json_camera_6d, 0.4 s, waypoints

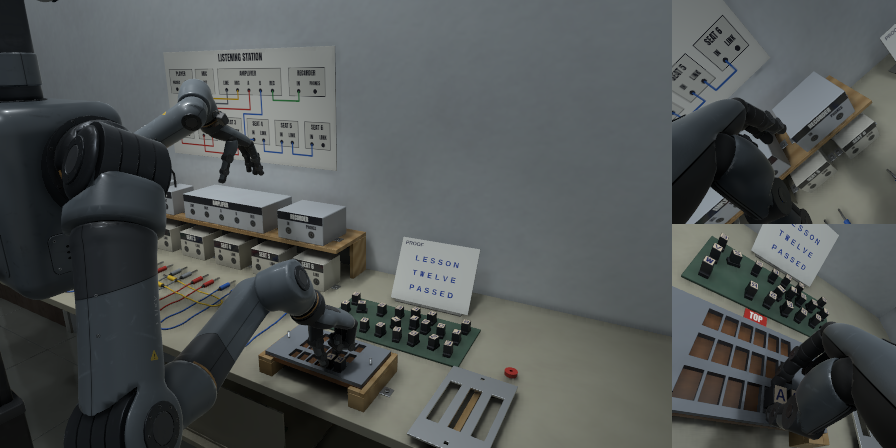R -9 257 936, 2 95 32, 79 -22 58, 7, tips 16 29 124, 25 61 126, 6 44 67, -13 41 59. L -245 -128 1239, 1 95 31, -61 25 -75, 96, tips 17 13 122, 29 -106 123, 6 -107 125, -18 -107 121. Base. Camera 607, -1 -95 -31
{"right": {"position": [-0.009, 0.257, 0.936], "rotation": [-0.618, -0.241, 0.748, 0.786, -0.219, 0.579], "gripper": 0.007, "thumb": [0.016, 0.029, 0.124], "index": [0.025, 0.061, 0.126], "middle": [0.006, 0.044, 0.067], "ring": [-0.013, 0.041, 0.059]}, "left": {"position": [-0.245, -0.128, 1.239], "rotation": [0.790, 0.181, -0.587, -0.614, 0.254, -0.748], "gripper": 0.096, "thumb": [0.017, 0.013, 0.122], "index": [0.029, -0.106, 0.123], "middle": [0.006, -0.107, 0.125], "ring": [-0.018, -0.107, 0.121]}, "base": [0.000, 0.000, 0.000]}

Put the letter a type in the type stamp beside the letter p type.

{"right": {"position": [-0.009, 0.258, 0.936], "rotation": [-0.618, -0.240, 0.749, 0.786, -0.218, 0.579], "gripper": 0.011, "thumb": [0.016, 0.026, 0.124], "index": [0.025, 0.064, 0.126], "middle": [0.006, 0.044, 0.067], "ring": [-0.013, 0.041, 0.059]}, "left": {"position": [-0.245, -0.128, 1.240], "rotation": [0.790, 0.180, -0.586, -0.613, 0.254, -0.748], "gripper": 0.096, "thumb": [0.017, 0.013, 0.122], "index": [0.029, -0.106, 0.123], "middle": [0.006, -0.107, 0.125], "ring": [-0.018, -0.107, 0.121]}, "base": [0.000, 0.000, 0.000]}
